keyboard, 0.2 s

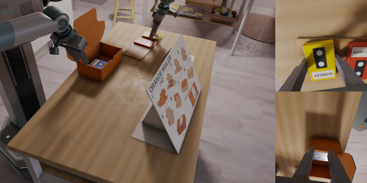R -205 605 861, 18 90 40, -91 0 41, 34. L 136 745 1370, -23 97 8, -32 0 -95, 68. Base. Camera 768, 4 67 74, 100 -6 0

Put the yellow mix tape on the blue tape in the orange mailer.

L> a4 r28 s4 x18
